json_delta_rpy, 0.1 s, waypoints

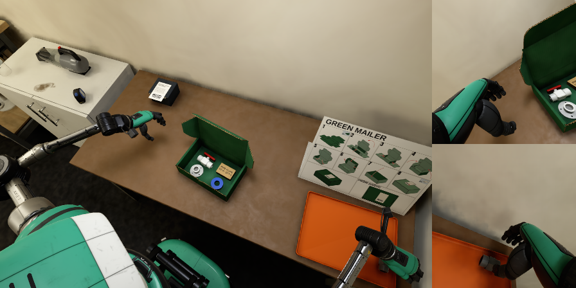R 576 -640 96, 10 -24 -97, 2 -97 24, 58, tips 15 10 124, 21 83 126, 4 83 126, -13 85 122, -28 86 109. L 508 326 196, 12 -21 -97, -99 -3 -12, 63, tips 15 -8 124, 21 -86 125, 4 -86 125, -13 -86 122, -27 -88 109. Base. Camera 240 -224 1027, 36 32 -87, 56 -83 -7

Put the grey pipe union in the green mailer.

{"right": {"position": {"x": 1.3, "y": -4.5, "z": -56.1}, "rotation": {"roll": 0.3, "pitch": -0.5, "yaw": 8.5}, "grip": 0.52, "thumb": {"thumb_x": 0.0, "thumb_y": 3.4, "thumb_z": 0.0}, "index": {"index_x": 0.0, "index_y": -1.7, "index_z": 0.0}, "middle": {"middle_x": 0.0, "middle_y": -2.5, "middle_z": 0.0}, "ring": {"ring_x": 0.0, "ring_y": -5.7, "ring_z": 0.0}, "little": {"little_x": -0.1, "little_y": -4.9, "little_z": -0.1}}, "left": {"position": {"x": -0.5, "y": -0.1, "z": 0.6}, "rotation": {"roll": 0.1, "pitch": -0.4, "yaw": -0.2}, "grip": 0.66, "thumb": {"thumb_x": 0.1, "thumb_y": 0.0, "thumb_z": 0.3}, "index": {"index_x": 0.0, "index_y": 0.2, "index_z": 0.0}, "middle": {"middle_x": -0.5, "middle_y": -0.1, "middle_z": 0.0}, "ring": {"ring_x": 0.0, "ring_y": -0.1, "ring_z": 0.0}, "little": {"little_x": 0.0, "little_y": 0.6, "little_z": 0.0}}, "base": {"forward": 0.0, "left": -0.1, "turn_left": 0.0}}
